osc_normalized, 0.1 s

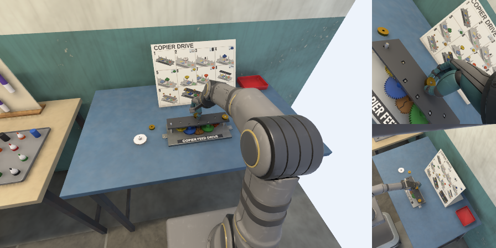R 532 14 74, -2 -1 -100, 98 19 -2, 20, tips 14 23 104, 20 56 105, 4 56 105. Base. Head -9 47. Camera 18 146 574, 68 -11 -73, -16 -99 0

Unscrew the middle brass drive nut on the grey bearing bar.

[-0.005, -0.002, 0.000, 0.007, -0.003, 0.323, 0.87, 0.000, 0.000, 0.000, 0.000, 0.000, 0.000, 0.000, 0.000, 0.000, 0.000, 0.000, 0.000, 0.000, 0.000]
